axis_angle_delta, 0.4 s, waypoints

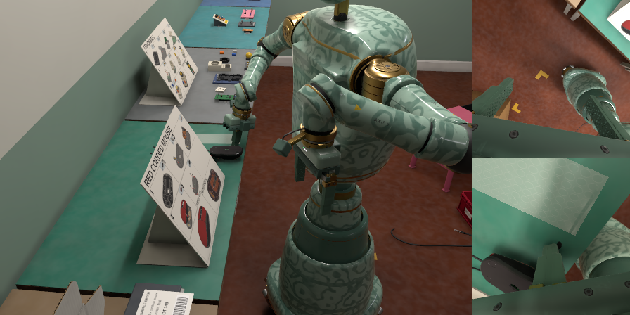R 275 -285 14, 21 4 -98, -94 -27 -21, 0. L 339 442 326, 0 0 -100, 0 -100 0, 110. Base. Camera 724 1137 903, -26 -81 -53, -95 31 -1

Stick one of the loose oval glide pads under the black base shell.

right position: -1.2 -0.3 -0.4; rotation: -0.12 0.60 0.79 1.9
left position: -0.1 -0.1 0.1
base: 0.0 0.0 0.0
